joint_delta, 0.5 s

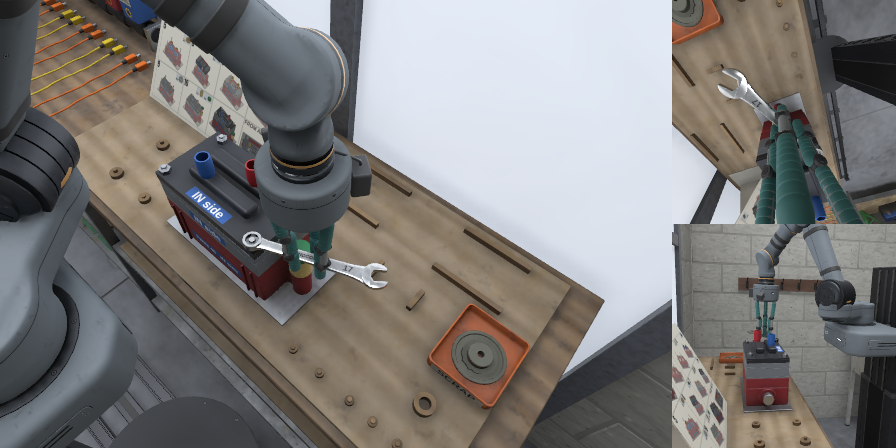R joints -40 91 18 118 -13 51 3, 379 -141 1039, 2 0 -100, -93 -37 -1, 27. Torso joints 835. Base. Camera 155 -365 1560, 46 37 -81, 65 -76 2

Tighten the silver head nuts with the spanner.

R504541479534494489654474 B500500500
